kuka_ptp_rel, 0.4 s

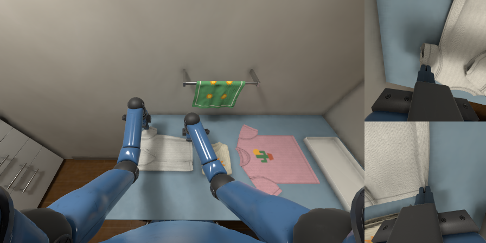R joints -20 23 80 -2 -97 -70, 569 -46 28, 11 0 -99, 99 -1 11, 4. L joints 1 29 78 1 -101 -92, 629 225 73, 12 -1 -99, -99 1 -12, 2. Torso joints 671. Base. Head 0 52. Camera 106 0 791, 62 0 -78, 0 -100 0

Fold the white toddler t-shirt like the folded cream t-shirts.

R: PTP_REL {A1 -1.35, A2 -4.77, A3 7.45, A4 -2.34, A5 3.03, A6 0.90}
R: GRIP(1.2)
L: PTP_REL {A1 0.14, A2 -7.93, A3 15.45, A4 0.07, A5 -1.69, A6 -0.11}
L: GRIP(0.0)
